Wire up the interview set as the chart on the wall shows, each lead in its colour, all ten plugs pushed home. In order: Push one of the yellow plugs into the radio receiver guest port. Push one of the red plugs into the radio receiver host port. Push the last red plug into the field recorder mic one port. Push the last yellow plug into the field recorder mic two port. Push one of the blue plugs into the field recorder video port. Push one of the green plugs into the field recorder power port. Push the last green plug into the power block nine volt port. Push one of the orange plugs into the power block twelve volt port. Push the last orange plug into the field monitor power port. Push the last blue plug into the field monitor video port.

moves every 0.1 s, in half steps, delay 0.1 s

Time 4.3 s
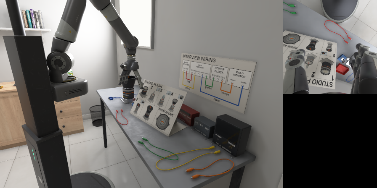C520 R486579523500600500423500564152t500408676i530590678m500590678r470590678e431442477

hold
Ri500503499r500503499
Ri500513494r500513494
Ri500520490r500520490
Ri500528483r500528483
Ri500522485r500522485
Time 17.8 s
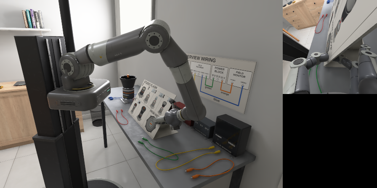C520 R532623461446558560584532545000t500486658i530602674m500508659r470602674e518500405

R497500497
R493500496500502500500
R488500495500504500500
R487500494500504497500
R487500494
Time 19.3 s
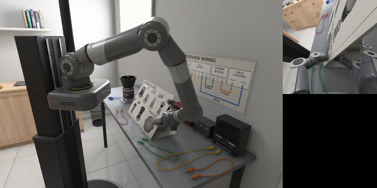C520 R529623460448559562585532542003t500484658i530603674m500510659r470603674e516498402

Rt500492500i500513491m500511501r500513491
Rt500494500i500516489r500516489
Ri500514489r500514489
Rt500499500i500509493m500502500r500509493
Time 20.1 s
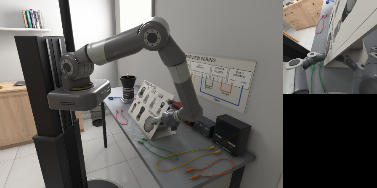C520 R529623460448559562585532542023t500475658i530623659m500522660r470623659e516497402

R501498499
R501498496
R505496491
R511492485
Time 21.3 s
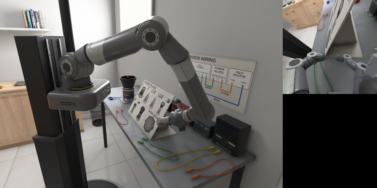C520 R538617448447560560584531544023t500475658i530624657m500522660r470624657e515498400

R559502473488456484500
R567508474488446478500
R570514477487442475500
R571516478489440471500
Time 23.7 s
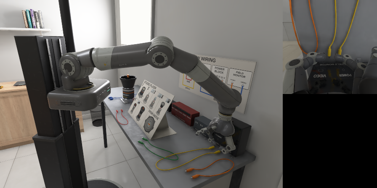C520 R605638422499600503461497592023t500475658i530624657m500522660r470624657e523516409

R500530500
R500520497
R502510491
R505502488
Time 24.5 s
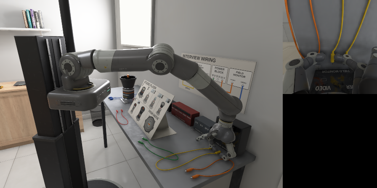C520 R606645419499600503462497592023t500475658i530624657m500522660r470624657e524522409

R504504490
R501504496
hold
hold
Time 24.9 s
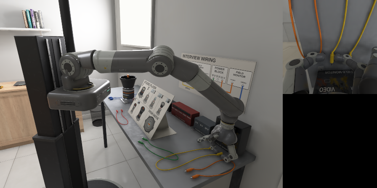C520 R607645417499600503462497592022t500476658i530624657m500522660r470624657e524523408

Rt500502500m500498500
Rt500505500m500495500
hold
Rm500495500
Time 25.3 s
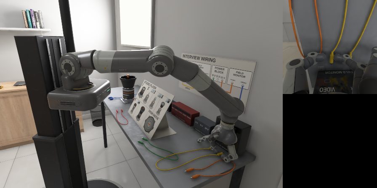C520 R607645417499600503462497592017t500478658i530624657m500519660r470624657e524523408

Rt500503500m500495500
Rt500503500m500495500
Rt500503500m500495500
Rt500504500m500495500
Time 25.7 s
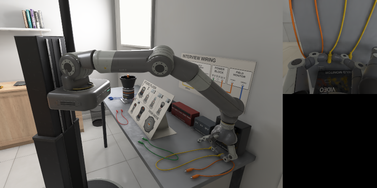C520 R607645417499600503462497592009t500482658i530624657m500514660r470624657e524523408

Rt500504500m500500501
Rt500503498i500499501m500495497r500499501
R499504501t500503498i500496503m500494497r500496503
Ri500495504r500495504
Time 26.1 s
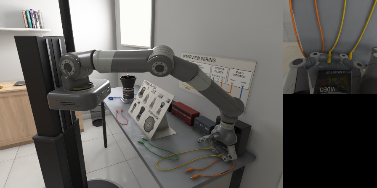C520 R607645417499600503462497592005t500484658i530624657m500512660r470624657e524523408

Ri500495504r500495504
R499496501i500497503r500497503
R499490501
R500480500
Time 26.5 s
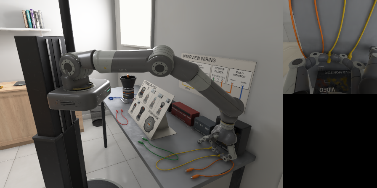C520 R606645417499600503462497592004t500483657i530619662m500511660r470619662e524522408

R501474499i500498502m500494497r500498502
R500472500t500504498m500493497
R499474501i500499500m500493496r500499500
R500478500t500505498i500501499m500492496r500501499
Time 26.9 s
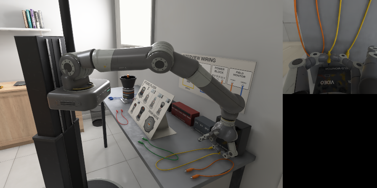C520 R606639417499600503462497592004t500483658i530618663m500511660r470618663e523517408

R500488500
R500494500t500506497i500503498m500490495r500503498
hold
Rt500507496m500488493
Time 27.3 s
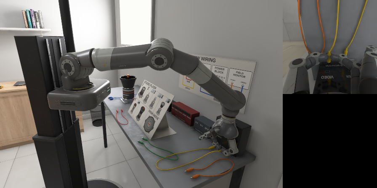C520 R606637417499600503462497592004t500483658i530616664m500510660r470616664e523516408

hold
Rt500508496i500505496m500487493r500505496
Ri500507494r500507494
Ri500507494r500507494
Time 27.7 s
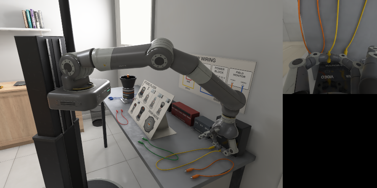C520 R606637417499600503462497592003t500483658i530621660m500510660r470621660e523516408

Ri500505495r500505495
hold
Ri500503497r500503497
Ri500505495r500505495
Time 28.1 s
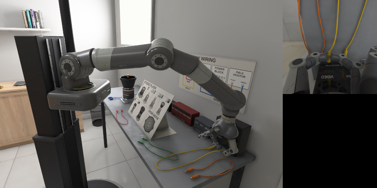C520 R606637417499600503462497592003t500483658i530624657m500510661r470624657e523516408

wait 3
R495490512
R486482528
R477482549
R468490565
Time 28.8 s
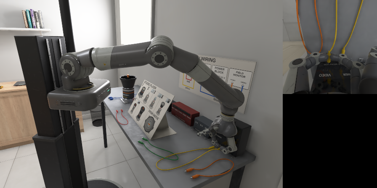C520 R604634421499600503462497592003t500483658i530624657m500510661r470624657e522511409

R462496581500500503500
R457498593502500504500
R455498594
R454500593
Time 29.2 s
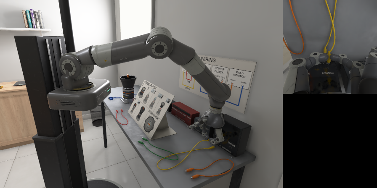C520 R596633440498600503462496592003t500483658i530624657m500510661r470624657e522503417

R455502594502498504500
R454502596
R455502594
R455502594501498501500e498490541
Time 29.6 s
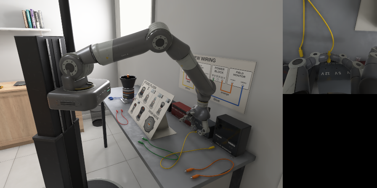C520 R586634461496600504461495592003t500483658i530625657m500510661r470625657e521499427

R455500594503498503500e499494543
R455500594503498503500e498494547
R455500594500498503500e497496551
R454500596500498503500
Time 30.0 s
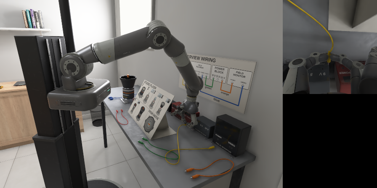C520 R575634482494600505460493591003t500483658i530625657m500510661r470625657e521498438

R455500594501498501500
R454500593501498501500
R454500593501498501500
R454500593500498503500
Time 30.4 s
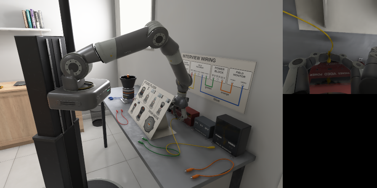C520 R565634504493600505459493591003t500483658i530625657m500510661r470625657e519497451

R453500595502498504500
R454500596
R454500593501498501500
R454502593501496501500
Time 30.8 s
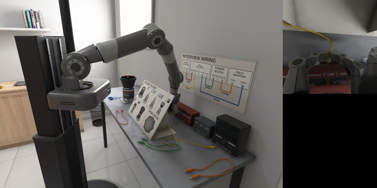C520 R555634525491599505458491590003t500483658i530625657m500510661r470625657e516500464

R455502594
R460502596501498501500
R466504588
R477506576501500501500
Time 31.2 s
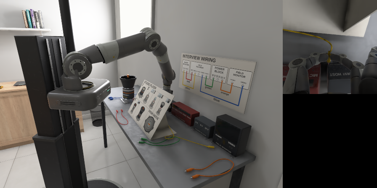C520 R545635546490599506456490589003t500483658i530625657m500510661r470625657e512506477

R493508556
R505508539
R507506519
hold
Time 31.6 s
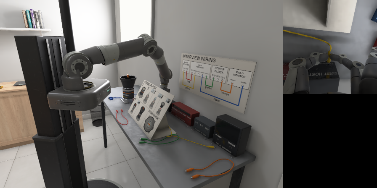C520 R544637558489599506456490589003t500483658i530625657m500510661r470625657e510512484

R501498499
hold
hold
hold
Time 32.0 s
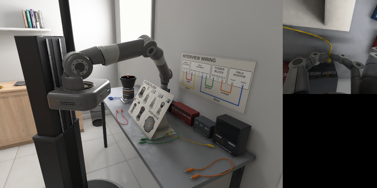C520 R544637558489599506456490589003t500483658i530625657m500510661r470625657e510512484

R501498501500498500500
R504496501
R506496503
R507498504
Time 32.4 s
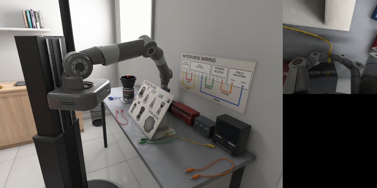C520 R545636558489599506456490589003t500483658i530625657m500510661r470625657e510512484

R509500505
R509500505
R512498505
R514500505
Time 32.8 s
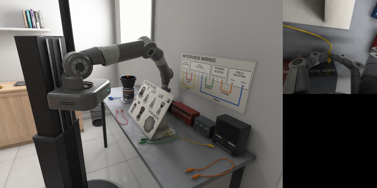C520 R546636559489599506456490589003t500483658i530625657m500510661r470625657e510514485

R512500505
hold
hold
hold
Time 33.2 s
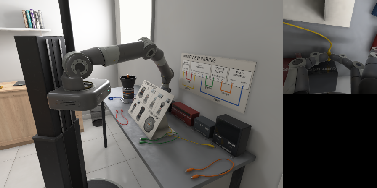C520 R547636560489599506456490589003t500483658i530625657m500510661r470625657e510515485

hold
R506500503
R510500504
R514498505
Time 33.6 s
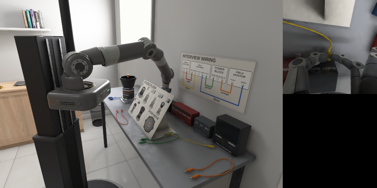C520 R548636560489599506456490589003t500483658i530625657m500510661r470625657e510516485

R514498505
R515500508
R515500508
R516500506
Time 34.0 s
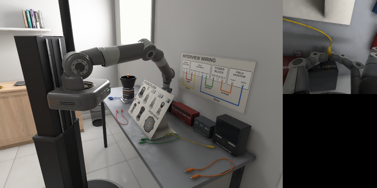C520 R549636561489599506456490589004t500483659i530625657m500510661r470625657e510518486

R516498506
Ri500503497r500503497
hold
hold
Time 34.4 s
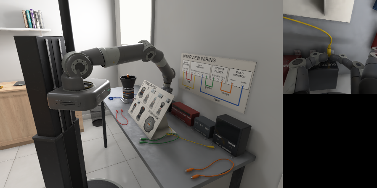C520 R550636561489599506457490590004t500483659i530625657m500510661r470625657e510519486

R507498501t500507496m500489494
R503498500t500503499i500501499m500495498r500501499
R501498499t500499500i500500501m500501500r500500501
Rt500498500m500502500r500501500
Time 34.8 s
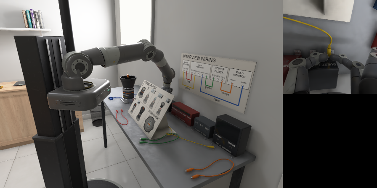C520 R550636561490599506457490590004t500483659i530625657m500510661r470625657e510518486

Rt500496500i500501499m500504500
Rt500495500m500505500
R497502497501498496500t500490501m500510500r500499501
R491502492505500491500t500490500m500508499
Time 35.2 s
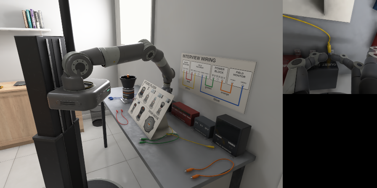C520 R550636561490599506456490589011t500480659i530622660m500514661r470625657e510516486

R482504490506502487500t500492500
R478502488508502485500t500500499
R478502491508500485500t500504499
R484502491505500488500i500503497
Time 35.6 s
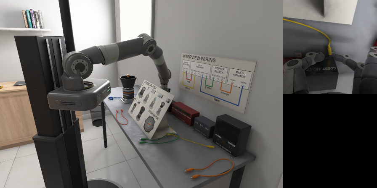C520 R547637559501599511457490589025t500473658i530623659m500521660r470625657e509506483

R490502493503502494500
hold
hold
hold
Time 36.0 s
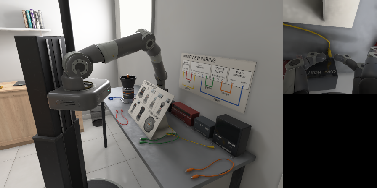C520 R545638558505599513457490590022t500476658i530622659m500521660r470625657e508504483

Rm500501500
hold
R500498500500498500500
R494490497499494501500t500499500
R490482496496490502500
R493484499490484505500
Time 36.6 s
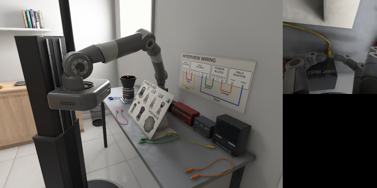C520 R544636558504599513454491588023t500476658i530622659m500522660r470625657e508502483

R497494503488478508500
R502506504488480508500
R501514501490486505500
hold
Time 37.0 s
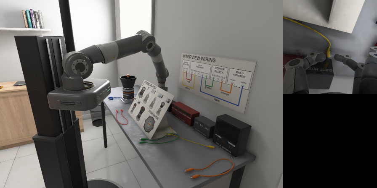C520 R544636558498600504442495581023t500475658i530622659m500522660r470625657e508508486

R500504500499498499500
R500500500
hold
R500500500
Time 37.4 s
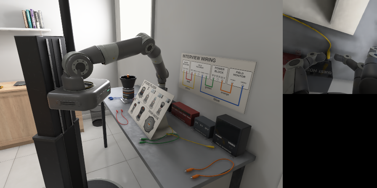C520 R544637558498600503440496580023t500475658i530622659m500522660r470625657e508509486

R507508501
R514518505500498500500
R512530505
R504534504
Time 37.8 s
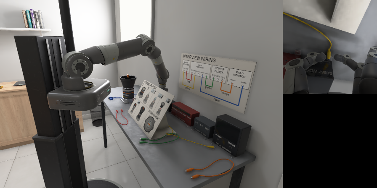C520 R546640559498600503440496580023t500475658i530622659m500522660r470625657e508514487

R501528501
R500520500
R500510500
hold
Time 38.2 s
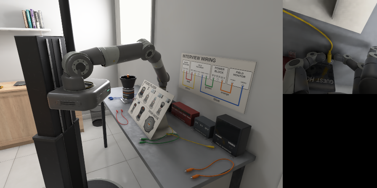C520 R546645559498600503440497580023t500476658i530622659m500522660r470625657e508517488

hold
Rt500505500i500502498m500495500
hold
Rm500495500
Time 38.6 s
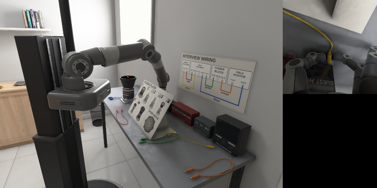C520 R546645559498600503440497580017t500478658i530621660m500519660r470625657e508517488

Rt500503500i500503497m500495500
Rt500503500m500495500
Rm500495500
Rt500503500m500495500
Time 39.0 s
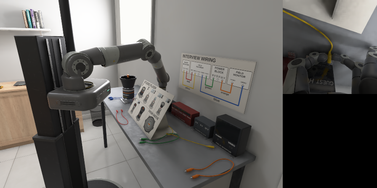C520 R546645559498600503440497580009t500482658i530621661m500514660r470625657e508517488

Rt500501499m500495498
Rt500508495i500501499m500486491r500497503
Rt500514492i500497503m500477484r500493506
Rt500515491i500493505m500476483r500491508
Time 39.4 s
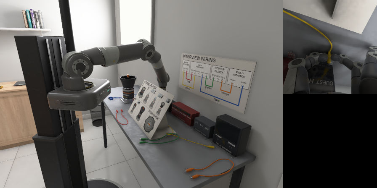C520 R546646559498600503440497580005t500483657i530619662m500511659r470622660e508517488

Rt500516491i500492506m500475484r500492506
R500496500t500516491i500492506r500492506
R501490499i500492505r500493505
R501482499i500493504m500475483
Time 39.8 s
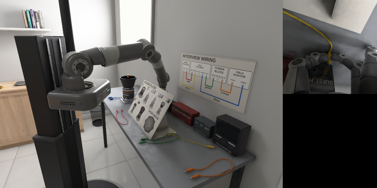C520 R546644559498600503440496580004t500484657i530610669m500511659r470610669e508516488

R500476500
R500472500i500493504r500501499
R500474500i500492504
R500478500
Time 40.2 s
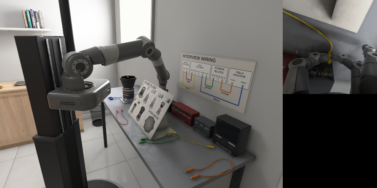C520 R546639559498600503440496580004t500484657i530602673m500511659r470604673e508512487

R500484500i500495502
R500492500i500495502r500504497
hold
hold
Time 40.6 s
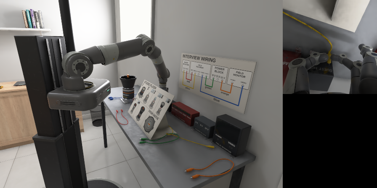C520 R546637559498600503440496580004t500484657i530595676m500511659r470602674e508511487

hold
Ri500513493r500507496
Ri500516491
Ri500516491
Ri500515490r500506496
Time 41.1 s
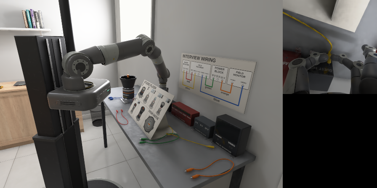C520 R546637559498600503440496580004t500484657i530609668m500511659r470606672e508511487

Ri500513490r500506496
Ri500512491r500506496
Ri500508494r500506496
Ri500505496r500506495
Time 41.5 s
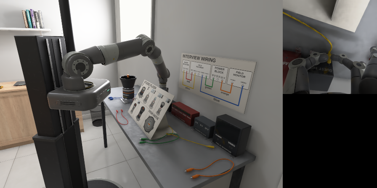C520 R546637559498600503440496580004t500484657i530625656m500511659r470612667e508511487

hold
hold
Rr500506495
Rr500506495
hold
Rr500506495
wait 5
R499498499500504503500
R497498497500510506500
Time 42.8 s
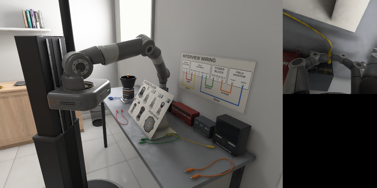C520 R546637559498600503440496580004t500484657i530626656m500511659r470613667e508511487

R498500496500512506500
R500500497500510506500
R499500499500510506500
R497500497500510506500
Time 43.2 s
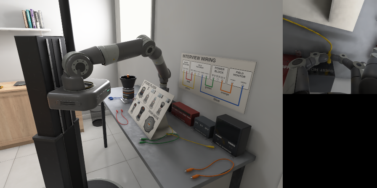C520 R546637559493600503447494585004t500484657i530626656m500511659r470613667e509512486

R498500496500510506500
R500500497502512507500
R499500499502512507500
R499500499500510506500
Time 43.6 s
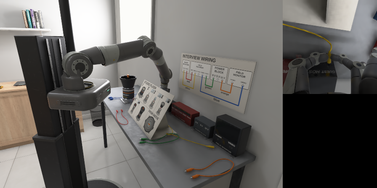C520 R545637558489599505455491589004t500484657i530626656m500511659r470613667e510513485

R501500499
R504500501
R507500504
R509500505
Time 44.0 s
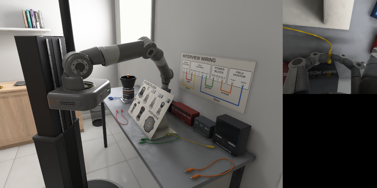C520 R546637559487599505458490590004t500484657i530626656m500511659r470613667e510515485

R509500505
R510498504
hold
hold
